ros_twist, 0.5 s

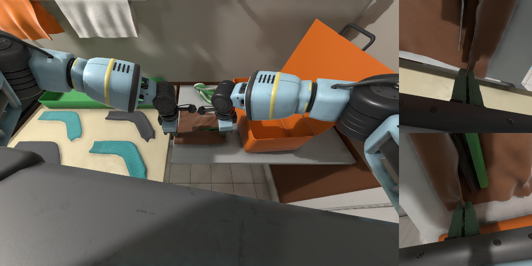R 514 -42 818, 4 -14 -99, 98 19 1, 2. L 474 168 818, 2 1 -100, -98 -18 -2, 2. Base. Head 9 57. Camera 179 11 1307, 53 9 -84, 16 -99 0

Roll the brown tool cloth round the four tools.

right_twist: {linear: {x: -0.060, y: -0.011, z: 0.041}, angular: {x: 0.06, y: -0.25, z: 0.00}}
right_gripper: {position: 0.000}
left_twist: {linear: {x: -0.062, y: -0.012, z: 0.040}, angular: {x: 0.03, y: -0.24, z: 0.00}}
left_gripper: {position: 0.000}
cmd_vel: {linear: {x: 0.000, y: 0.000}, angular: {z: 0.000}}
head: {pan: 0.00, tilt: 0.00}
